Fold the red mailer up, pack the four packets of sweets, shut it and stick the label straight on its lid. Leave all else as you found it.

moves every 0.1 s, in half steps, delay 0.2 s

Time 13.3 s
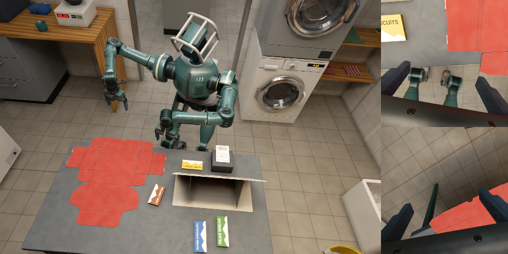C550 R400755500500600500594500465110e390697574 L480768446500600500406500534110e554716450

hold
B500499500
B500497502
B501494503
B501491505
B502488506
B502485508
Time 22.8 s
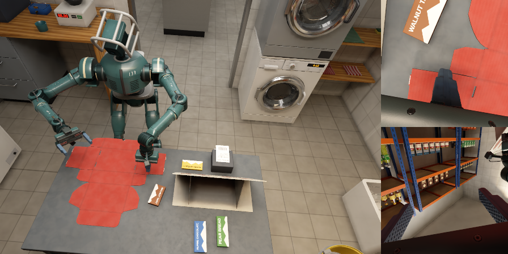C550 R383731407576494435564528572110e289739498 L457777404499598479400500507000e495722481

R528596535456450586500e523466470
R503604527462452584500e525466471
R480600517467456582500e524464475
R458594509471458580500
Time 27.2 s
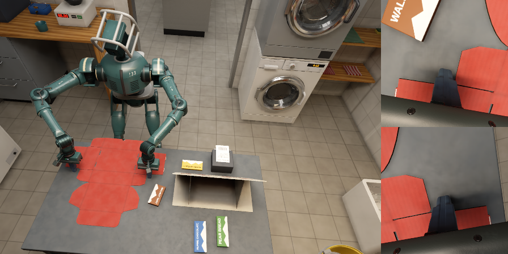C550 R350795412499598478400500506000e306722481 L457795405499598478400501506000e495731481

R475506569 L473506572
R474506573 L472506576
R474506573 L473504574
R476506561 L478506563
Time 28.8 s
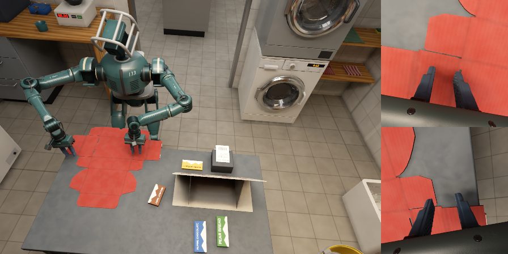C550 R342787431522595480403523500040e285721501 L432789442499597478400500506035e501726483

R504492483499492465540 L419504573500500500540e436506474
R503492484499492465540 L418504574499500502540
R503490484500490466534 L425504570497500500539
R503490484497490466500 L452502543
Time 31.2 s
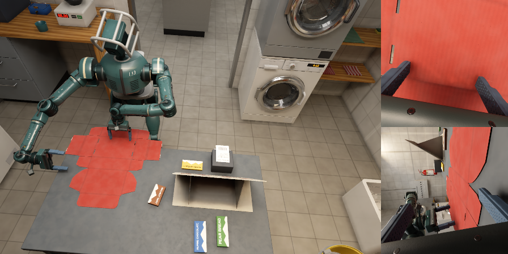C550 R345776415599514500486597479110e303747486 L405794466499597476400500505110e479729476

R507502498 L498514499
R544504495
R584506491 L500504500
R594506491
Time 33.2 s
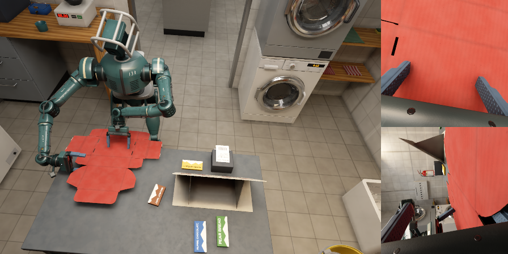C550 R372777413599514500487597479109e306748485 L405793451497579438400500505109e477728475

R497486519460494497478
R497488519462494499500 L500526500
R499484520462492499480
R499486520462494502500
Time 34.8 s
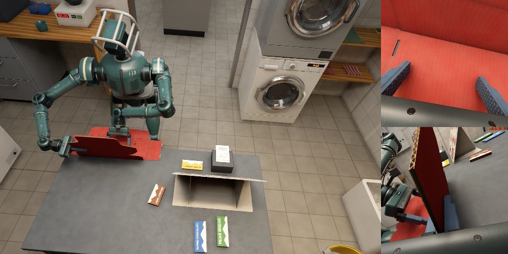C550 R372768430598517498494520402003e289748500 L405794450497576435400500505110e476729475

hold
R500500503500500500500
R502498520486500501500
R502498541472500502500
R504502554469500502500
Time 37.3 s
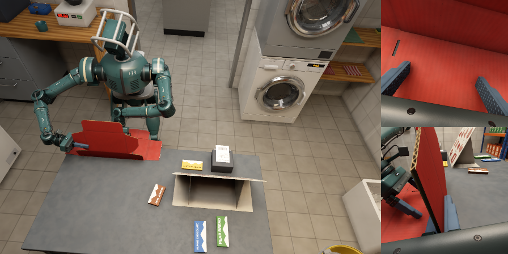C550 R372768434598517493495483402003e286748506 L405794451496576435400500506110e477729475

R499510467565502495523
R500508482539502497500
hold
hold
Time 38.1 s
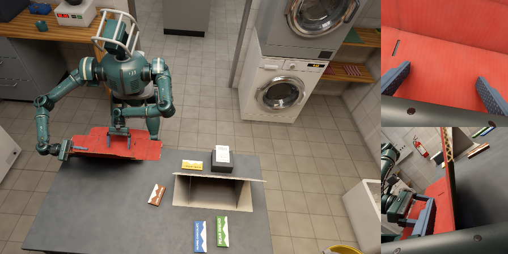C550 R371770425599516501495537407031e294749495 L405794451497576435400500505110e476729475

R416502502503500500500 L501518498
R418504503504500498500e488488511 L502502494514500499500
R423504507502500501470 L502484489523500498500
R446508523485496514500 L500478479531498498500
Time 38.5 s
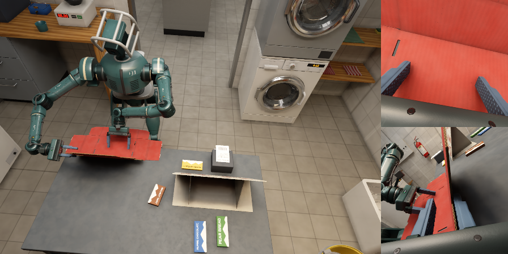C550 R356770426599516501495539408031e291748499 L404794451496576435400500506110e477729475

R469512539468494528500 L498482477539498497500
R479516546460494534500 L497488476542500497500
R480518548462494536500 L498490475541500498500
R483522557466494531500 L497490476541500498500
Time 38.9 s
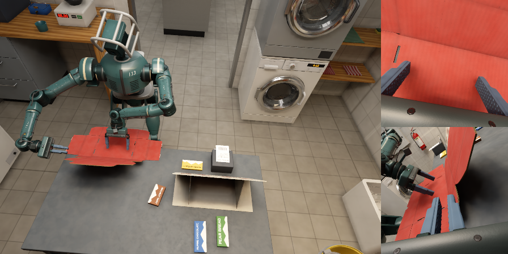C550 R343772430597525501494529405007e286744504 L405791447498589454400501505110e478725475

R488526566474494525500 L498490477539500497500
R496534581485496514500 L499494486525500498500
R502538586
R503526561
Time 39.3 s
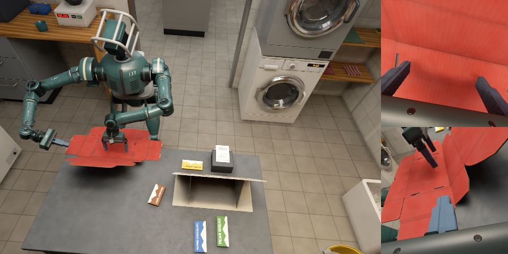C550 R340776442589545496494502400000e277737518 L404788442500598482400501505110e475725475

L500500500499500502500
hold
hold
B499500499
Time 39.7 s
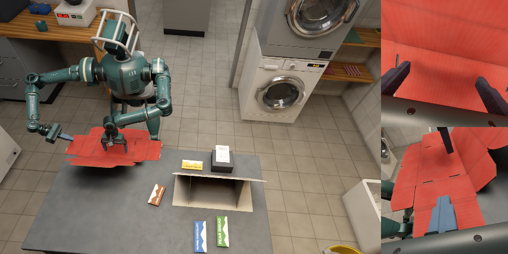C550 R340781455588547495495500400000e274734528 L404788441499599486400500505110e474726475

B491499490
B477498476
B464497465
B462497463
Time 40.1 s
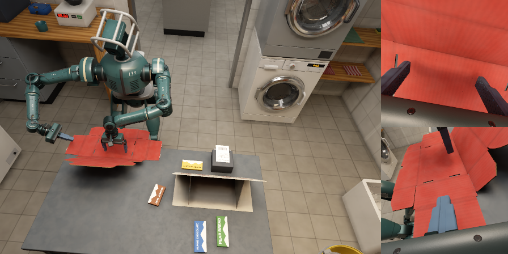C550 R339781456588547495494500400000e273734530 L403788442499599486400500506110e473726475

B473498473
hold
hold
hold
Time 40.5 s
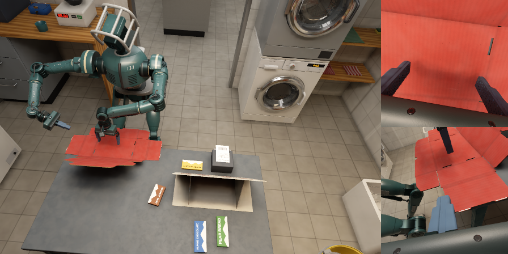C550 R327781478587547486484500401000e269734557 L389788458498599486401500516110e463726483

hold
hold
hold
R522514511494508479500 L537504479500494500500
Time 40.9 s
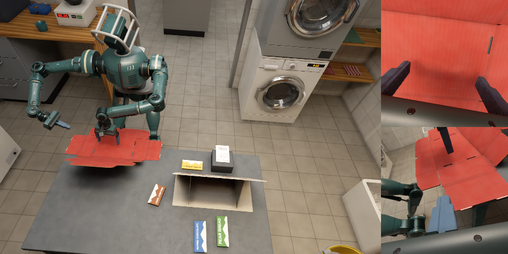C550 R327781477587547486484500401000e270734556 L390788457498599486401500516110e463726483

R543526524488516461500 L572508459500486500500
R549534529487520454500 L582524454500484500500
R546532526485520453500 L565538464500488500500
R543534526485520453500 L538544480
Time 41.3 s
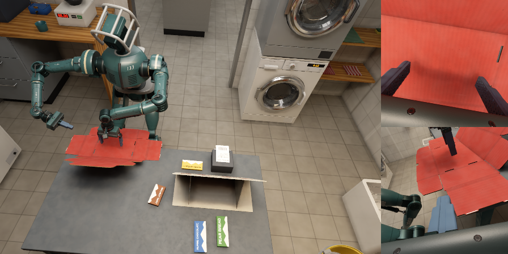C550 R332784480592534480479499402000e269734559 L397789453498599486401500511110e469726483

R542536525485520456500 L514538493
R543554526490516468500 L500522500
R550570522496508483500 L500524500
R570548510
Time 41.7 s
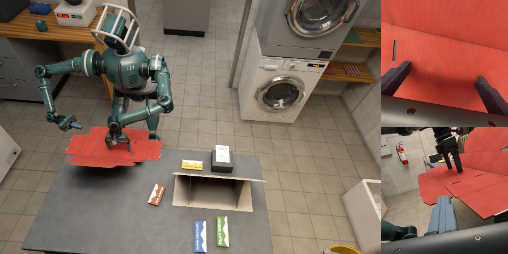C550 R341791486593499464464499407000e270742559 L406795448499599485400500506110e475729484

R588514499
R592486494503500505500
R583474495507500511500
R572466493508500518500e496484486
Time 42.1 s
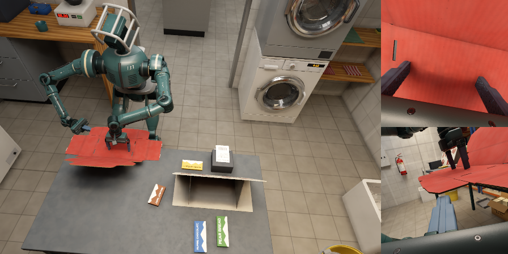C550 R356800489592491461461500408000e274753556 L406795448499599485400500506110e475729484

R562460492510500522500
R537454487510500525500
R516450482510498525500
R506452471510498525500
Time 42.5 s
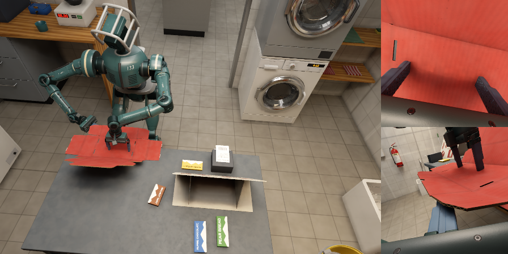C550 R371794488592505461461500408000e274752553 L406795448499599485400500506109e475729484

R503458463510498522500
R501468453509498521500
R499478449510500522500
R497486448510500522500e511450447
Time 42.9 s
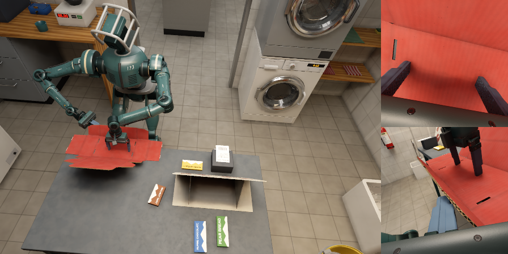C550 R373785483589525462461500408000e272741549 L406795448499599485400500506109e475729484

R497496448509500521500e514450446 L500524503503500500500
R496506452507502519500
R495510456508502518500
R496514462507502514500
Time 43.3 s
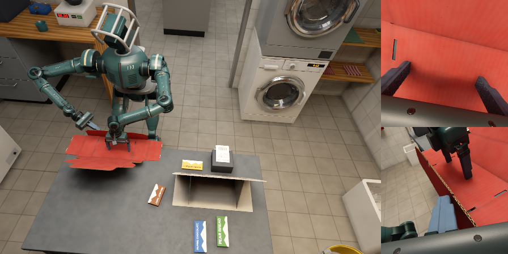C550 R373782474584541465462500408000e274730538 L406795448499599485400500505109e474729484

R495514469504502511500
R495512478502502507500
hold
R497504492
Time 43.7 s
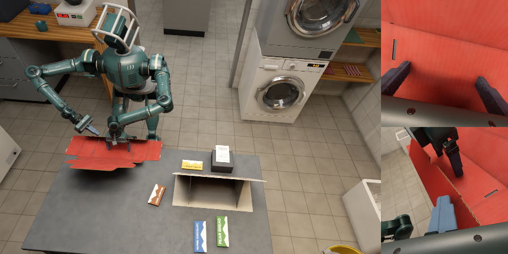C550 R373784468579552467462500408000e278721529 L406795448499599485400500505109e474729484

R497500497498502499500
R498494509495502493500
R499490523493502486500
R500492534493500481500
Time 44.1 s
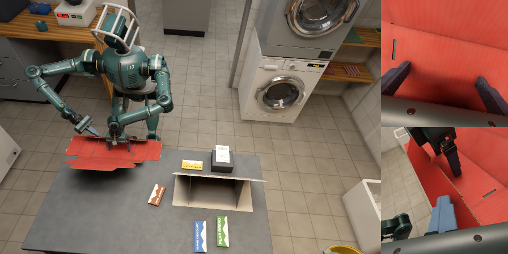C550 R373784467579552467461500408000e278721529 L406795448499599485400500505109e474729484

R499498538491500479500
R499506541491500479500
R499512544491500479500
R499518541491500479500e494552550
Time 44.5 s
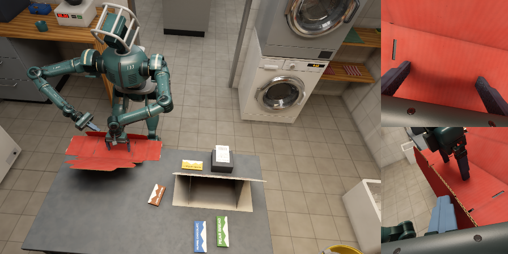C550 R373782474584540464461500408000e274731539 L406795448499599485400500505109e474729484

R498520533492500482500
R500520524492500485500
R500518518493500486510
R490512523498486496509
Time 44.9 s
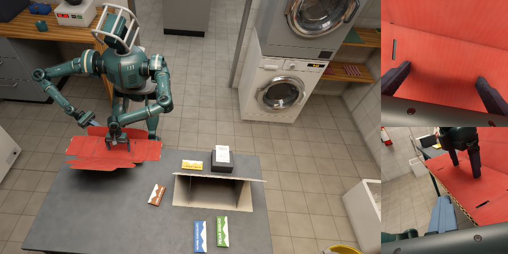C550 R373785483589525462461500408000e272742549 L406795448499599485400500505109e474729484

R476506537502468510514
R464504548503456518500
R459506551506452521530
R449506538506466521500
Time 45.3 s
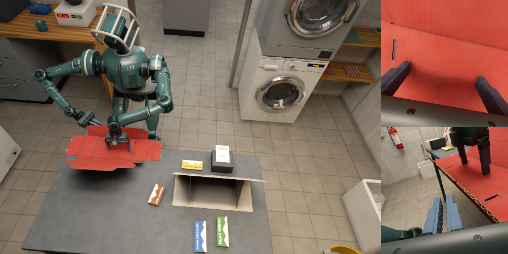C550 R371787489593521471471499404012e271742552 L406795448499599485400500505109e474729484

R439504519504484520500
R452502507504496514500
R477502499
hold
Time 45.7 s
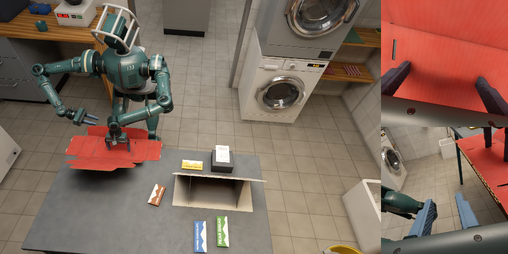C550 R360787497593535494494499400041e270735556 L406795448499599485400500505109e474729484

hold
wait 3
R501502496
hold
hold
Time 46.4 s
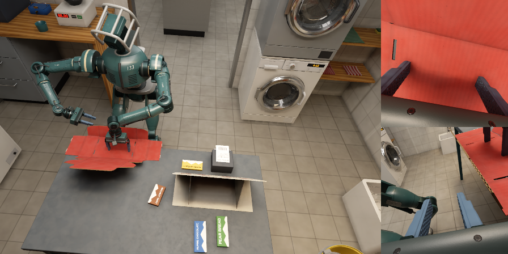C550 R357787497592538495494500400042e269734557 L406795448499599485400500505109e474729484

hold
R497500473500498500505
R495500451499498502510
R493500441
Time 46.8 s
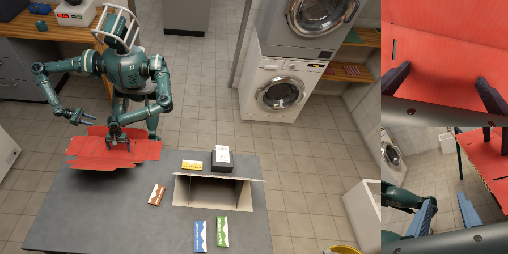C550 R357788496592538495494500400042e270734557 L406795448499599485400500505109e474729484

R493500441496500499500
R501496440480498499500
R513492442464500498505
R526490448461500496500e509512474
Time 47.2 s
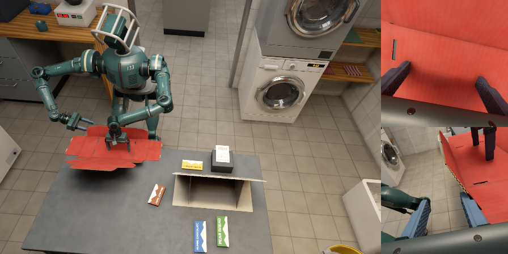C550 R356787484592538495496496400052e271737549 L406795448499599485400500505109e474729484

R536490457468500491505e513514466
R550494472481498489500e516522466
R558498484493496486490
R563502494510496482500
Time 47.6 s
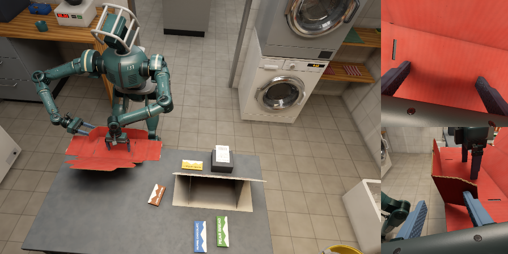C550 R362785474594531487496472404062e274740543 L406795448499599485400500505109e474729484

R559504498524496481477
R542506497534498485500
R524506494539498488475
R509506492528500495500
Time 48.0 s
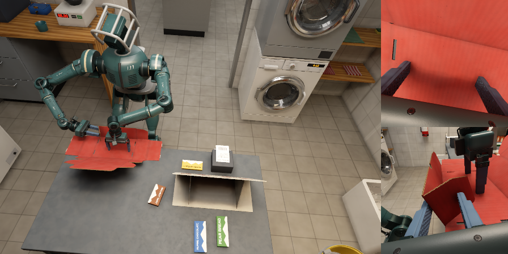C550 R375785474598520492496482402039e278747535 L406795448499599485400500505109e474729484

R502504494514500499490
R500504494506500500489
R501506493503500500492
hold
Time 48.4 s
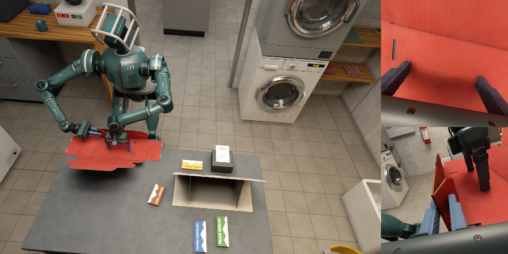C550 R377786473598518496496499400012e281749532 L406795448499599485400500505109e474729484

hold
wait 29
R500504494499500502495
hold
hold
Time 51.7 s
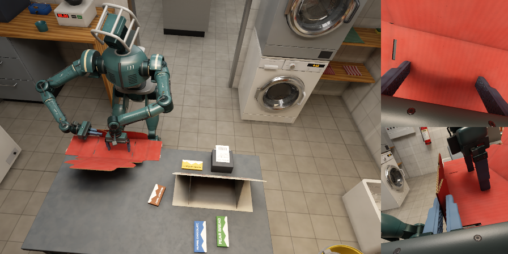C550 R377786473598517496496500400007e281749531 L406795448499599485400500505109e474729484

hold
hold
hold
R498504496499500502510
R500504494499500502509
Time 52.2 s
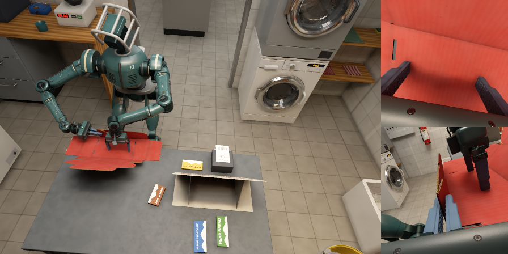C550 R377786473598518496495501400006e281749531 L406795448499599485400500505109e474729484

hold
hold
R499500502499500502509
R496500507
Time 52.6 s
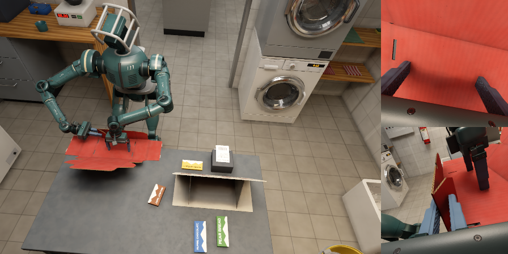C550 R377786472598518495495500400016e281749531 L406795448499599485400500505109e474729484

R487500510486500507524
R472500511468500512500
R454500508462502517516
R437500509473502519500
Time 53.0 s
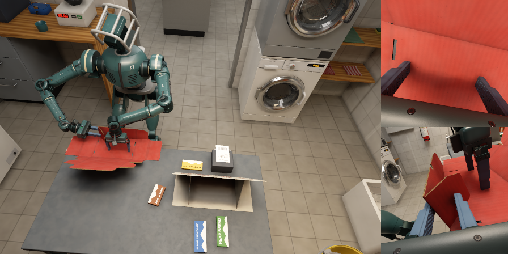C550 R375786474598521494495492400038e280748533 L406795448499599485400500505109e474729484

R428498491494502519493
R430498456518502516500e498472487
R436500430531502513500e513480454
R441500421536502513500
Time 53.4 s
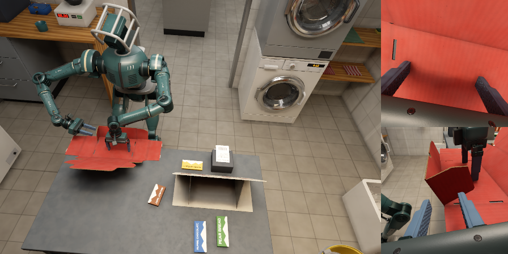C550 R361785473594533489496478402043e275742541 L406795448499599485400500505109e474729484

R447502418529506512500
R457504408516512509500
R464508401505518507500
R469510397500520506500
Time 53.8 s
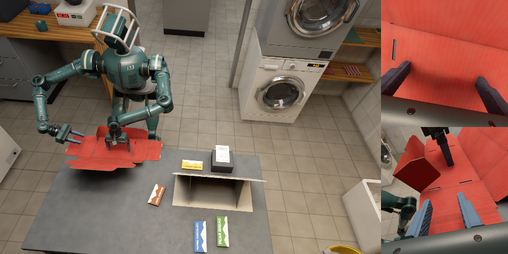C550 R349785456590543494494500400043e279740530 L406795448499599485400500505109e474729484

R476510395500526506500
R486508393500534503500
R492506390499542502500e531498464
R497506390499544502500
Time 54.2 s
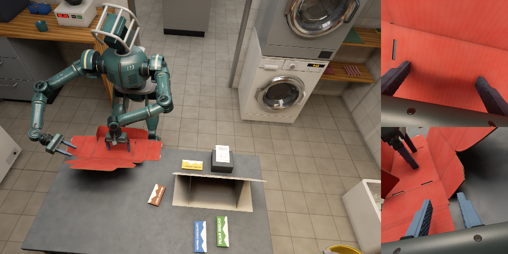C550 R344787435586546480477501403043e287741519 L406795448499599485400500505109e474729484

R520506406497536497500
R558506439493522486500
R565504479490502484504
R538504514494482492500
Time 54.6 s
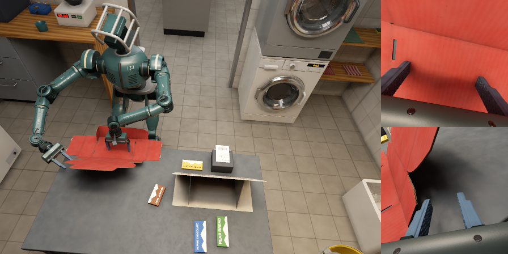C550 R346787415579545458453500412043e294742511 L406795448499599485400500505109e474729484

R510504535497470497506
R503502542500464500500
R503502539507468498500
R505496531517476496500
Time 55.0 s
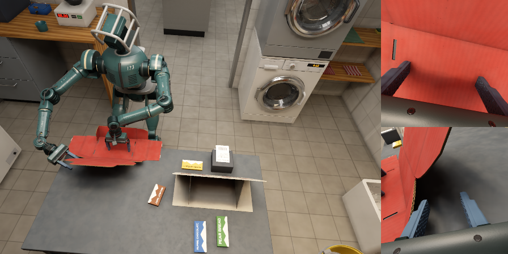C550 R353787418587538468466500406052e299746508 L406795448499599485400500505109e474729484

R509496526525484495500
R512494526528486495500
R519492524528486492511
R534488521532488488500
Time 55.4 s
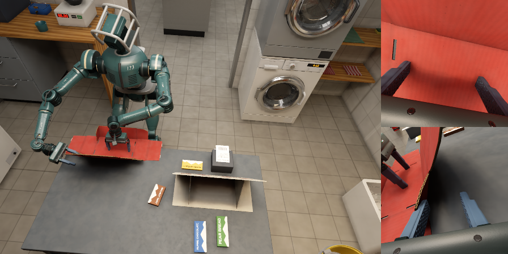C550 R354787425591539488481513403052e303746505 L406795448499599485400500505109e474729484

R549490516530492484514
R560494507517496483500
R562500501499498483489
R562504498482498482500
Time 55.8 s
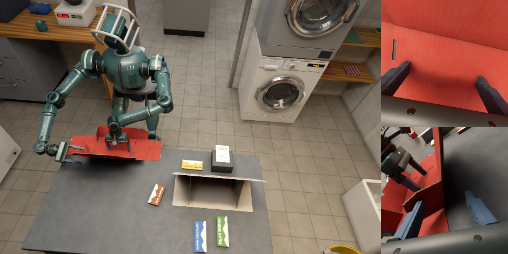C550 R362784430595531502491534406067e309746501 L406795448499599485400500505109e474729484

R551506499470500482486
R537504500465500486500
R526498501465502489496
R521496500467502490500
